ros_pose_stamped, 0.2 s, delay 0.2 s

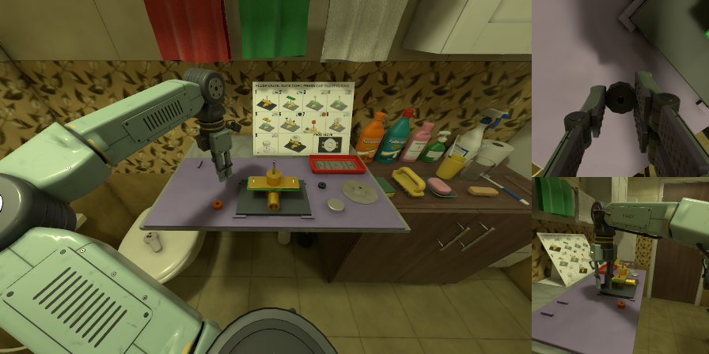R 665 176 91, 1 0 -100, -66 -75 -1, 25. Base. Camera 240 6 438, 76 6 -65, 7 -100 0
pose: {position: {x: 0.6647, y: 0.1755, z: 0.0913}, orientation: {x: -0.936, y: 0.351, z: -0.002, w: 0.003}}
gripper: {position: 0.0246}
base: {forward: 0.0000, left: 0.0000, turn_left: 0.000}

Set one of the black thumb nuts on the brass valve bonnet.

pose: {position: {x: 0.6556, y: 0.1459, z: 0.1268}, orientation: {x: -1.000, y: -0.031, z: 0.000, w: 0.000}}
gripper: {position: 0.0097}
